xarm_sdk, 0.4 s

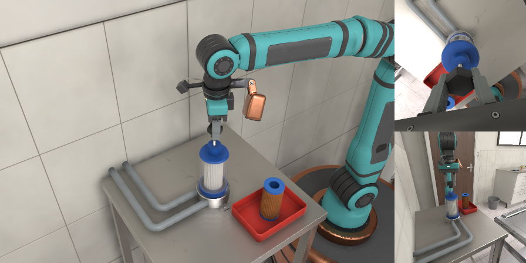R 606 -156 267, 0 0 -100, -50 -86 0, 35. Camera 1077 467 928, -42 -63 -65, -83 56 0
arm.set_servo_cartesian([605.9, -156.3, 267.1, 179.8, 0.2, -30.1])
arm.set_gripper_position(272)

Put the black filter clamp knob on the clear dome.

arm.set_servo_cartesian([606.9, -156.6, 254.5, 179.8, 0.2, -30.1])
arm.set_gripper_position(196)
